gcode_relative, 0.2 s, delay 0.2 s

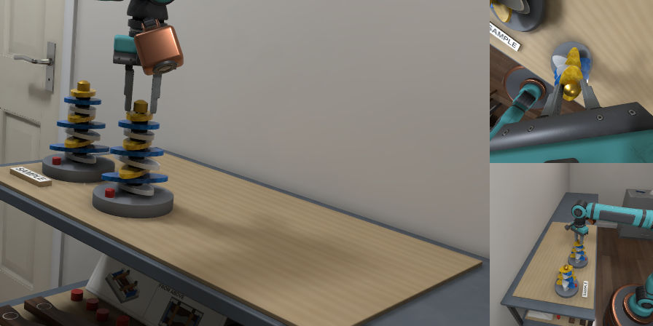R 607 80 201, -1 0 -100, 93 -37 -1, 34. Base. Camera 61 -1079 417, 55 80 -23, 84 -54 11

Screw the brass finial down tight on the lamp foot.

G91 G1 X0.0 Y-0.3 Z0.1 A-0.1 B0.0 C23.5 S34.3
